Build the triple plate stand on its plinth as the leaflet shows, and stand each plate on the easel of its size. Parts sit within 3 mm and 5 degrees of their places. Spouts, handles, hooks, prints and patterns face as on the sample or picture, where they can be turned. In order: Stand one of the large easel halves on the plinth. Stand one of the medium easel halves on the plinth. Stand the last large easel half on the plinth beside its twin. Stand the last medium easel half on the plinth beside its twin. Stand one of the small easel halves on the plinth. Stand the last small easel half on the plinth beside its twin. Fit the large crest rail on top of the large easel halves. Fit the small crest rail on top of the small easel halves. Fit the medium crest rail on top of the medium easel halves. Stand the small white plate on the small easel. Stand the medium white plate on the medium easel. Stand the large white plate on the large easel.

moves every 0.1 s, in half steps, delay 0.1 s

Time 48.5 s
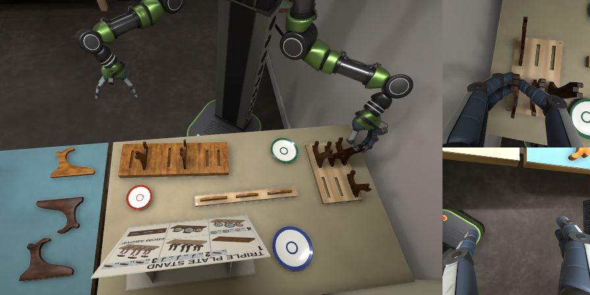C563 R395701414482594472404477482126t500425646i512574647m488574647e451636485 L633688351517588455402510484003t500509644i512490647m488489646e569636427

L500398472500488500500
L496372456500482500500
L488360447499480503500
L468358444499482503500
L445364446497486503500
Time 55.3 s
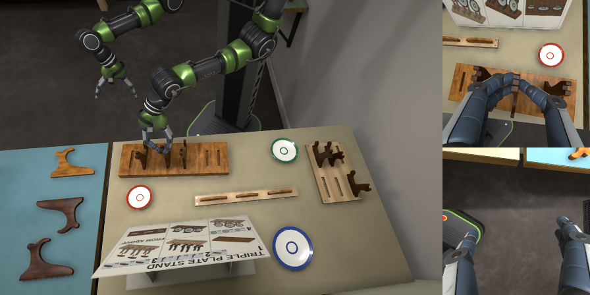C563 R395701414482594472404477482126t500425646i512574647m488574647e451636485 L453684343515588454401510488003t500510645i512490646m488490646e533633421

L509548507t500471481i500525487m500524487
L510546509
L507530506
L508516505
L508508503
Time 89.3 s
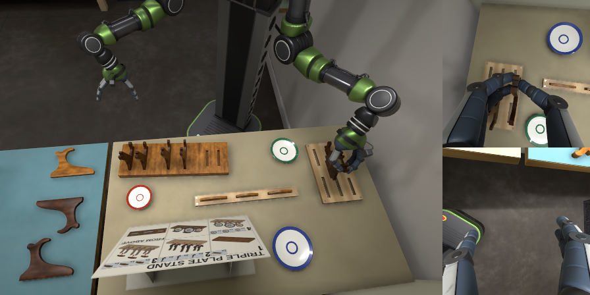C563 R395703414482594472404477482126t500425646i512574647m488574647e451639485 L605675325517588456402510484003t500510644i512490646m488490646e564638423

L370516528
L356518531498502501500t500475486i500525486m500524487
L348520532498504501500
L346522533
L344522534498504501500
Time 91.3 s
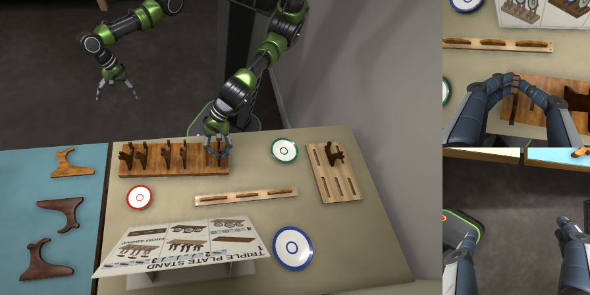C563 R395703414482594472404477482126t500425646i512574647m488574647e451639485 L504693344514586452401510490003t500510644i512490646m488490646e561639445

hold
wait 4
L503500501
hold
hold
L503498501
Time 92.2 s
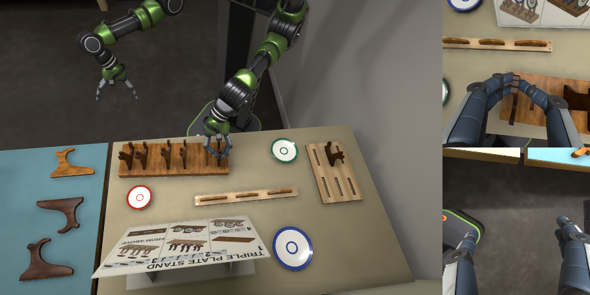C563 R395703414482594472404477482126t500425646i512574647m488574647e451639485 L504694344513587452401510490003t500510644i512490646m488490646e561639445

L503498501
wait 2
L502502506
L503504507
L501506508
L502504506
L501504504
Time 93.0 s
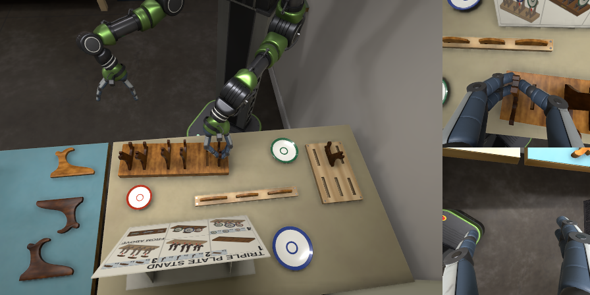C563 R395703414482594472404477482126t500425646i512574647m488574647e451639485 L504694345513587452401510490003t500510644i512490646m488490646e561639446

L503504501
L501506502
L501508502
L501508504t500475487m500524486
L501506504
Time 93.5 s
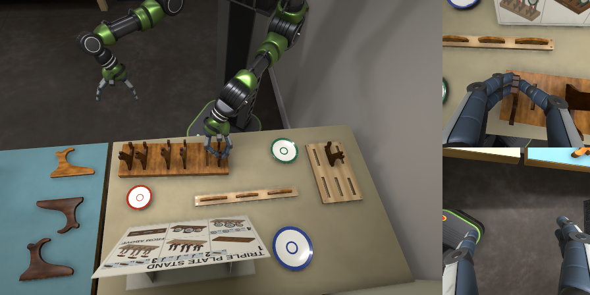C563 R395703414482594472404477482126t500425646i512574647m488574647e451639485 L504695345513587452401510490003t500510644i512490646m488490646e561639446

hold
L501504504
hold
hold
L502510506506496498500
L500516506509494495500
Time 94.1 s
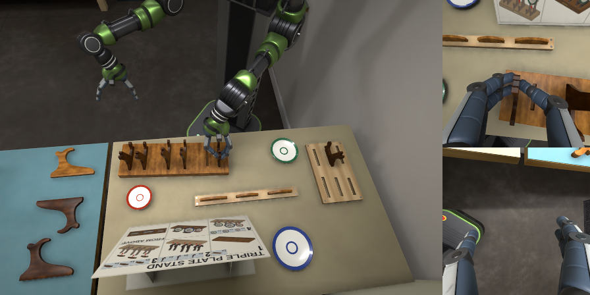C563 R395703414482594472404477482126t500425646i512574647m488574647e451639485 L504696345513586451401510490003t500511644i512490646m488491645e561639446

L501526508
L504538509
L505542509
L506548511t500472482i500522488m500522489
L503532507
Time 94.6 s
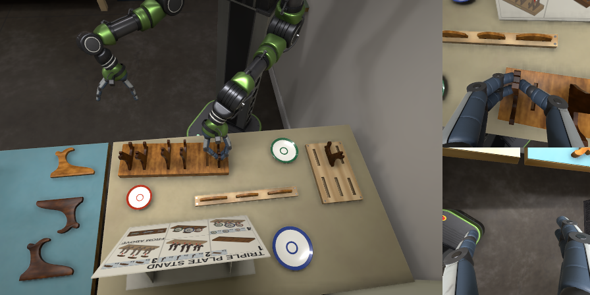C563 R395703414482594472404477482126t500425646i512574647m488574647e451639485 L503698345516587454401512488003t500511644i512491645m488491645e560639444

L505532509504500499500
L507522506
L508514503
L507512502t500475485
hold
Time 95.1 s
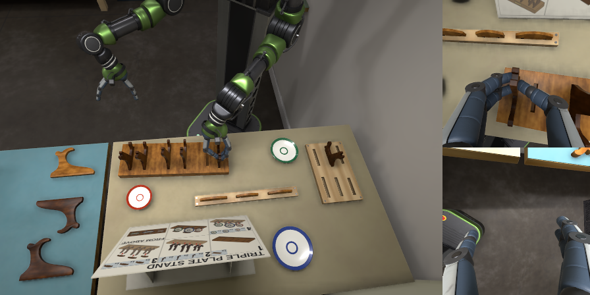C563 R395703414482594472404477482126t500425646i512574647m488574647e451639485 L503700345516587454401512488002t500508642i512489646m488489645e560639443

hold
L505512502
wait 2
L505518518
L502526529
L502536533
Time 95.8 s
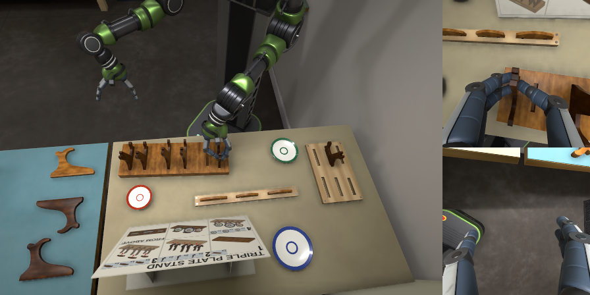C563 R395703414482594472404477482126t500425646i512574647m488574647e451639485 L503700345516587454401512488002t500508642i512489646m488489646e560639443

L503546531
L506546526
L507540519
L507526512
L507516506
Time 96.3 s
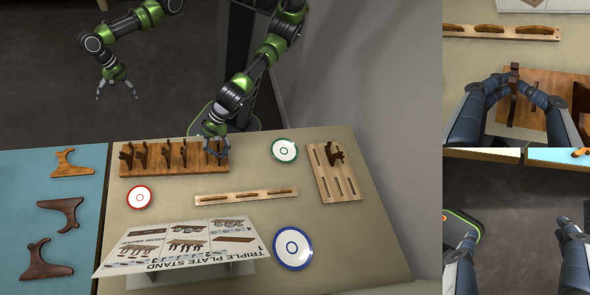C563 R395703414482594472404477482126t500425646i512574647m488574647e451639485 L503703348516587453401512488002t500507641i512488646m488488646e561639445

L506508504
hold
L505510502
hold
hold
L503518520
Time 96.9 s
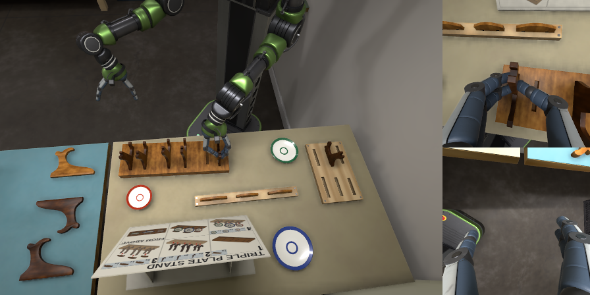C563 R395703414482594472404477482126t500425646i512574647m488574647e451639485 L503703348517588455402512488002t500507641i512488646m488488646e561639445

L502528533
L503538537
L505548536
L509550529
L508542521
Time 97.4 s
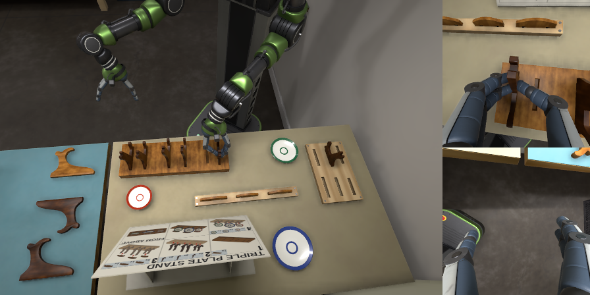C563 R395703414482594472404477482126t500425646i512574647m488574647e451639485 L503706351516587454401512488002t500507641i512487646m488488646e563639446

L506524511
L506514504
L505508502
hold
hold
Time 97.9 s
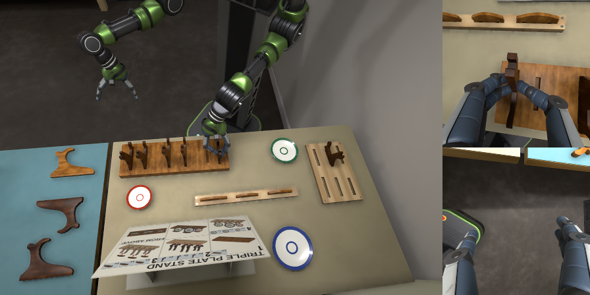C563 R395703414482594472404477482126t500425646i512574647m488574647e451639485 L503706352517588455402512488002t500507641i512487646m488488646e563639446

hold
L503518520
L503528535
L503540542
L506550538
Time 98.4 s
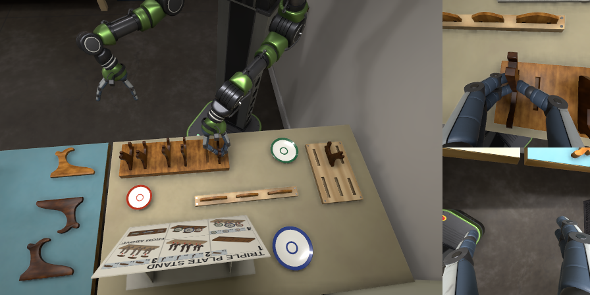C563 R395703414482594472404477482126t500425646i512574647m488574647e451639485 L502707353516587453401512488002t500507641i512487646m488488646e563639447

L508550531
L509540522
L507524512
L508512503
L506506500
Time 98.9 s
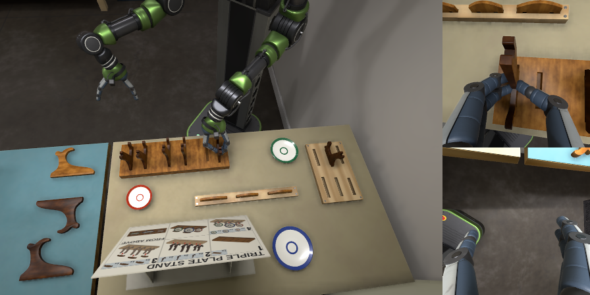C563 R395703414482594472404477482126t500425646i512574647m488574647e451639485 L502710356516587454401512488002t500507641i512487646m488488646e564638448

hold
hold
hold
hold
L502518523
L500528540
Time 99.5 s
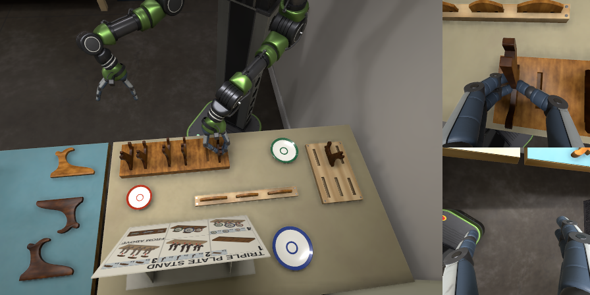C563 R395703414482594472404477482126t500425646i512574647m488574647e451639485 L503710356517588455402512488002t500507641i512487646m488488646e564639448

L502540544
L506548543
L508546531
L509538522
L509526512
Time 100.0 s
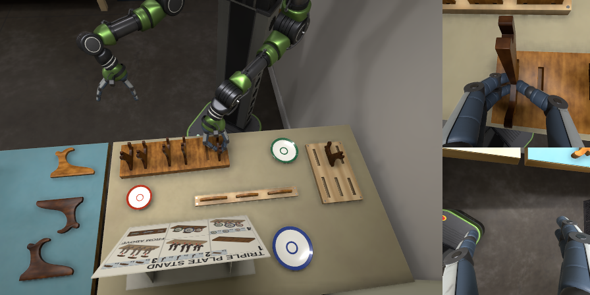C563 R395703414482594472404477482126t500425646i512574647m488574647e451639485 L502713359516587453401512488002t500507641i512486646m488488646e566638449

L508516503
L507514502
hold
hold
hold
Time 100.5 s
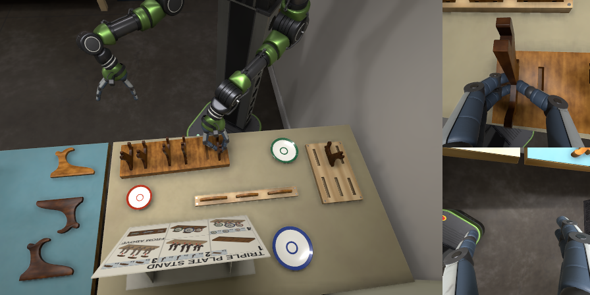C563 R395703414482594472404477482126t500425646i512574647m488574647e451639485 L502713360517588455402512488002t500507641i512486646m488488646e566638449

L505508502t500482491i500521491m500519492
L501500502t500494498i500507498m500507498
Lt500501500i500499500m500499500
L501498502t500502500i500498500m500498500
L504488505501498502500
L505474509499494503500
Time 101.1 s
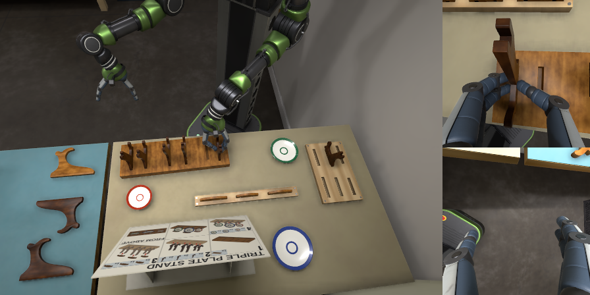C563 R395703414482594472404477482126t500425646i512574647m488574647e451639485 L502713360517588456402513488007t500509642i512484647m488485647e566638449

L510466515499488503500
L512466521497486503500
L511476517497488503500
L506488511t500503502i500499500m500498500
Lt500506503
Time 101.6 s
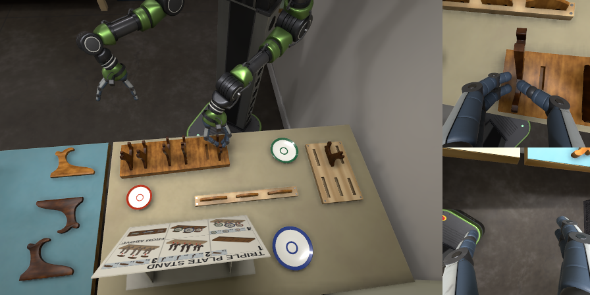C563 R395703414482594472404477482126t500425646i512574647m488574647e451639485 L503707362518588456402511482008t500509641i512484647m488485647e569637451

Lt500507503
hold
Lt500503501m500499500
Lt500502501
Lt500498501i500505500m500504500
L503500501t500496501m500505500
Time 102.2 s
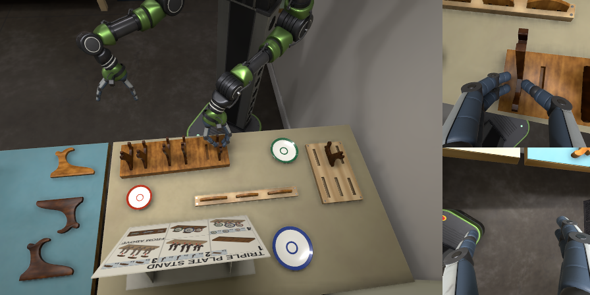C563 R395703414482594472404477482126t500425646i512574647m488574647e451639485 L504707363518588456402510480017t500517645i512483647m488483647e570637451

L502502499t500495500i500506500m500505500
Lt500494500i500506500m500505500
Lt500494500i500506500m500505500
L503504501t500495500i500506500m500505500
L503508501t500495500i500505500m500505500
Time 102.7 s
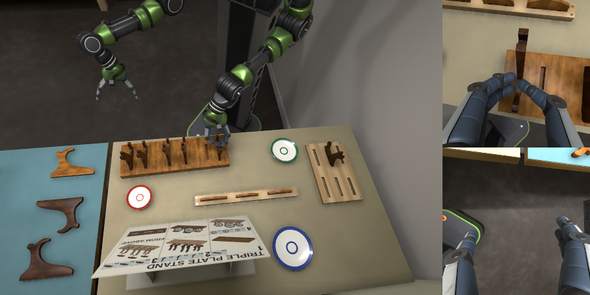C563 R395703414482594472404477482126t500425646i512574647m488574647e451639485 L504707363518588456402510480003t500510646i512491647m488490647e569637451

L503516503t500496498i500503499m500502499
L506522504t500494497i500504498m500503498
L506530504502500499500t500493497i500507497m500505498
L508534505
L509538507
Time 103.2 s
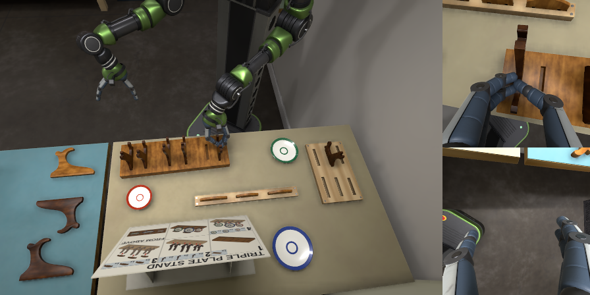C563 R395703414482594472404477482126t500425646i512574647m488574647e451639485 L503708362518587455402509480000t500503643i512493647m488494646e569637451

L512542508
R501500497
L511536506t500497500i500509497m500506498
L510526505
L504506499t500502502i500509496m500508497
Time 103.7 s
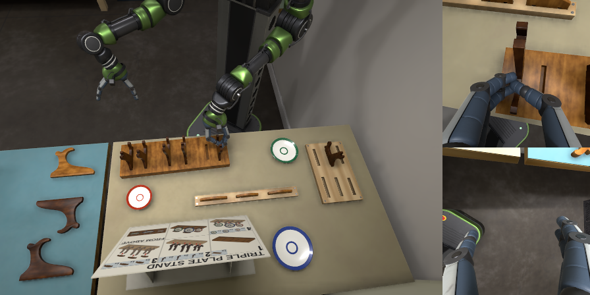C563 R395703414482594472404477482126t500425646i512574647m488574647e451639485 L504711363518587455402510480000t500496639i512493647m488493647e569637451

L504496499t500501502i500510496m500509497
L501490497t500500501i500510495m500509496
Lt500499500i500511495m500509496
L499492498t500497499m500510496
Lt500496498i500511495m500510495
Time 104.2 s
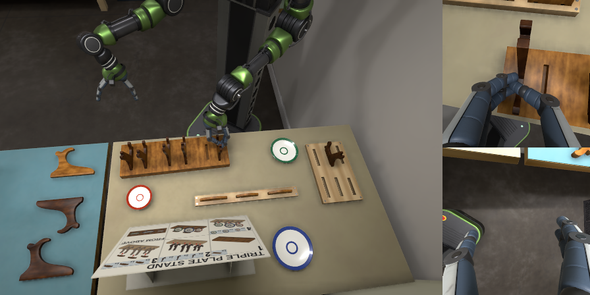C563 R395703414482594472404477482126t500425646i512574647m488574647e451639485 L504710363518588456402510480000t500497641i512495647m488494646e569638451

Lt500495498i500512495m500511495
Lt500494497i500512494
Lt500493497i500513494m500512495
Lt500492496i500513493m500512494
Lt500492495i500514493m500513493
Lt500494497i500512494m500511495
Lt500500501i500506497m500505497
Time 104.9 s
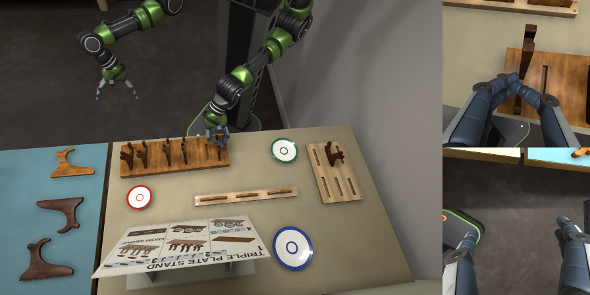C563 R395703414482594472404477482126t500425646i512574647m488574647e451639485 L504709363518588456402510480000t500497641i512496647m488496646e569637451

Lt500506503i500502499m500501500
Lm500501500
Lt500506503i500501500m500500499
Lt500505502m500501499
Li500501499
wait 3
Lt500509502i500497500m500497500
Lt500517503i500490501m500490501
Lt500521504i500485501m500485501
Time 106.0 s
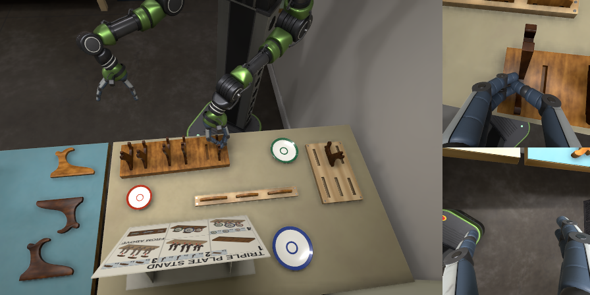C563 R395703414482594472404477482126t500425646i512574647m488574647e451639485 L504709363518588456402510480000t500500642i512495647m488495647e569637451

Lt500520503i500487500
Lt500517504i500493500m500493500
Lt500514503
Lt500502501i500499500
Lt500497500m500500499
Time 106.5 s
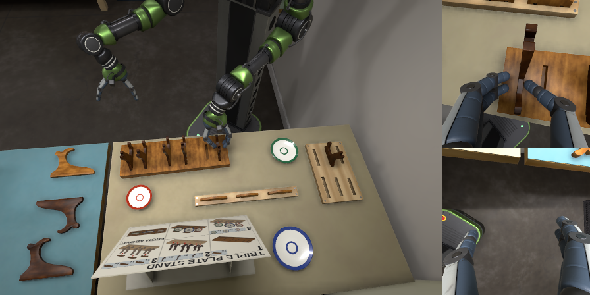C563 R395703414482594472404477482126t500425646i512574647m488574647e451639485 L504709363518588456402510480026t500524646i512481647m488480647e569637451

Li500500499
Lt500497500i500501499m500501499
L498496501t500498500m500501500
L494494500
L493494498
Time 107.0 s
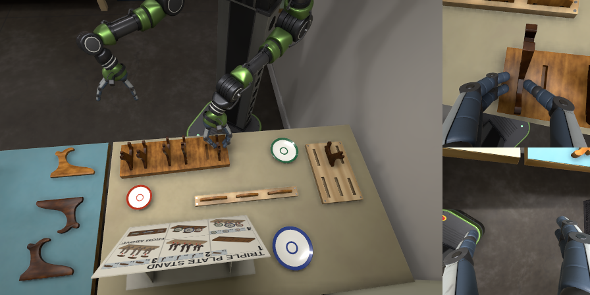C563 R395703414482594472404477482126t500425646i512574647m488574647e451639485 L504709363518588456402510480022t500520646i512481647m488481646e569637451

hold
hold
hold
L502486493
L504474483
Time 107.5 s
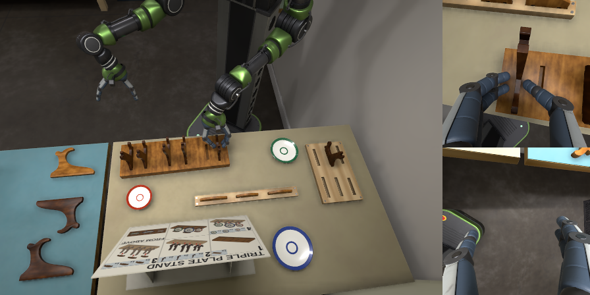C563 R395703414482594472404477482126t500425646i512574647m488574647e451639485 L503709362518588456402510480021t500520646i512481646m488481647e569638450

L503458469
L505448462
L507450461
L509454467
L510466475
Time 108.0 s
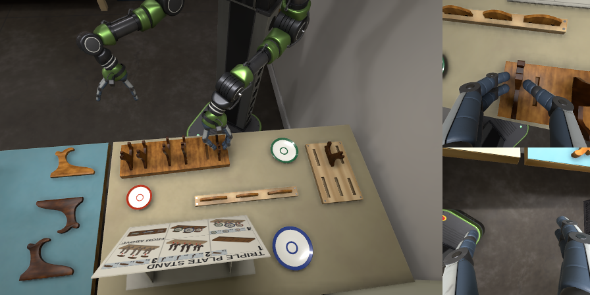C563 R395703414482594472404477482126t500425646i512574647m488574647e451639485 L503701357518588456402510480021t500520646i512481646m488481647e566638450

L511474483
hold
hold
hold
hold
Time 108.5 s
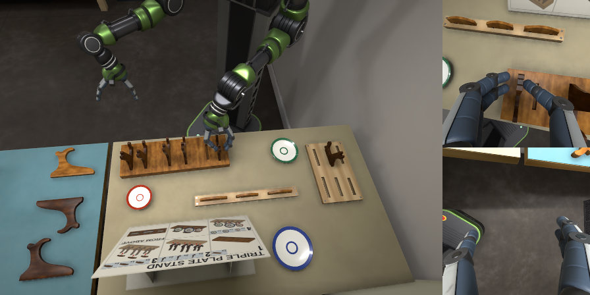C563 R395703414482594472404477482126t500425646i512574647m488574647e451639485 L505697353518588456402510480021t500520646i512481646m488481647e565638449

hold
L496502500t500495500i500505500m500505500
L491506499
Lt500499500m500505500
L496504501t500502500i500505500m500505500
Li500505500m500505500
Li500505500m500505500
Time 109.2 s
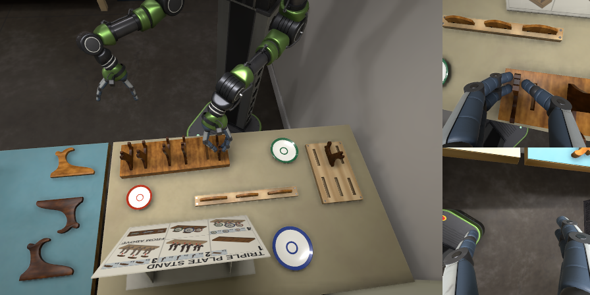C563 R395703414482594472404477482126t500425646i512574647m488574647e451639485 L504697353518588456402510480013t500518646i512487647m488488647e564638448

Li500505500m500505500
Lt500499500i500501500m500501500
L500504500t500491497i500506497m500506497
L500506500t500480491i500513493m500514493
L501506502t500472485i500521489m500522488
Lt500473484i500521488m500523487
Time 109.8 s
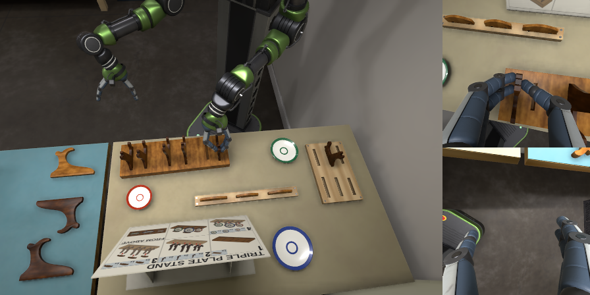C563 R395703414482594472404477482126t500425646i512574647m488574647e451639485 L504698353518588456402510480005t500514644i512492646m488492646e564638448

Lt500474485i500522488
hold
hold
L506506504
L510508505
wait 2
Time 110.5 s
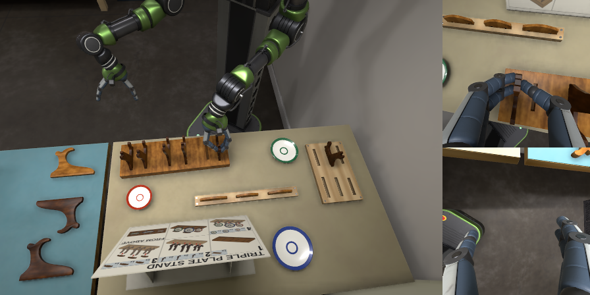C563 R395703414482594472404477482126t500425646i512574647m488574647e451639485 L504698353518588456402510480003t500513643i512493645m488492645e565638448

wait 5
Lt500487494i500512495m500512495
Lt500499500i500501500m500501500
Lt500501500i500499500m500499500
Lt500502500i500497500m500497500
Lt500503500i500496500m500496500
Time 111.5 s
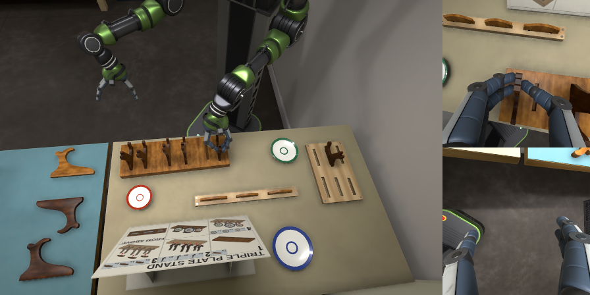C563 R395703414482594472404477482126t500425646i512574647m488574647e451639485 L504699353518588456402510480007t500515644i512491646m488491646e565638449

Li500497500m500497500
hold
hold
L500496500
L497492499
hold
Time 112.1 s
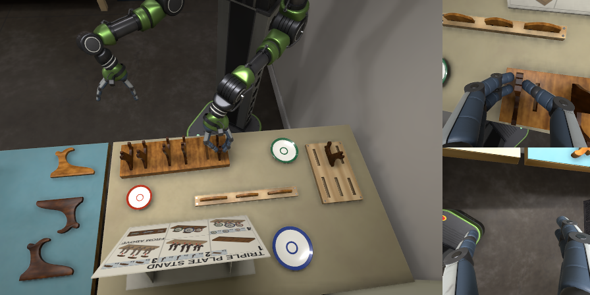C563 R395703414482594472404477482126t500425646i512574647m488574647e451639485 L505699353518588456402510480013t500518644i512488646m488488646e565638449

Li500495500m500495500
L500496500t500500501i500494501
Lt500501501m500495501
Lt500501501m500497501
Lt500501501
Li500499500
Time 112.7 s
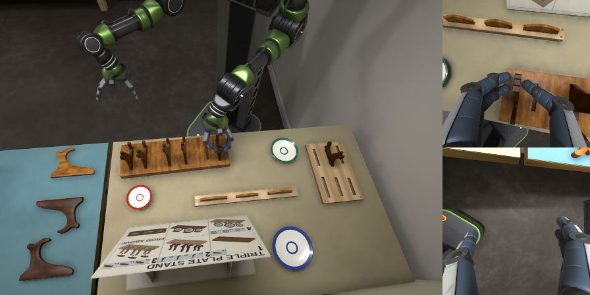C563 R395703414482594472404477482126t500425646i512574647m488574647e451639485 L504698353518588456402510480020t500519645i512482646m488482647e564638448

Lm500499500
Lt500501500i500499500
Li500499500m500499500
L503496501
L503482501
L503462501
L505432502
L510406503
L525382503
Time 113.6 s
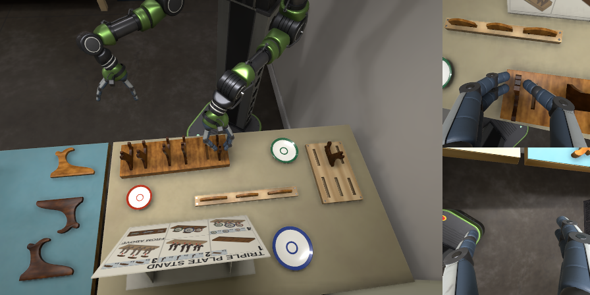C563 R395703414482594472404477482126t500425646i512574647m488574647e451639485 L504694353518588456402510481022t500520645i512481646m488481647e565638449

L544368503
L572372503
L600388503497500499500
L625418502
L643446504497502499500
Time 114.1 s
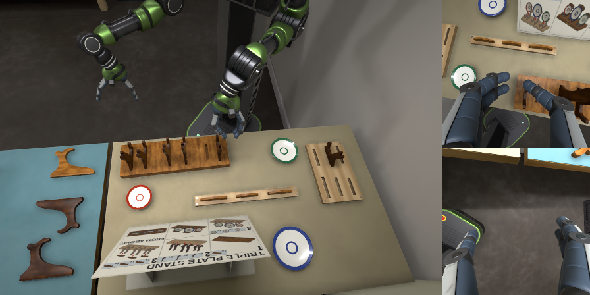C563 R395703414482594472404477482126t500425646i512574647m488574647e451639485 L514670353518588456402510481022t500520645i512481646m488481647e565638453

L653474502497502499500
L657492502
L657502502497500499500
L658506500
L658506500497500499500
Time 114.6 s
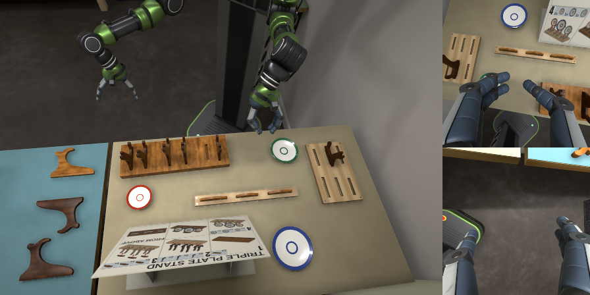C563 R395703414482594472404477482126t500425646i512574647m488574647e451639485 L543663353517587454402509482022t500520645i512481646m488481647e557635465

L660506499
L659504497499500498500
L661502496
L662502494502500499500
L662502494504500499500
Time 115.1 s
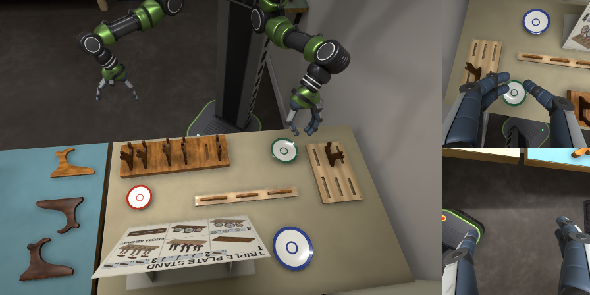C563 R395703414482594472404477482126t500425646i512574647m488574647e451639485 L571664353517587453402509482022t500520645i512481646m488481647e545637456

L662510492
L657522491504500499500
L642552491504500499500
L624580494
L595612496504500499500
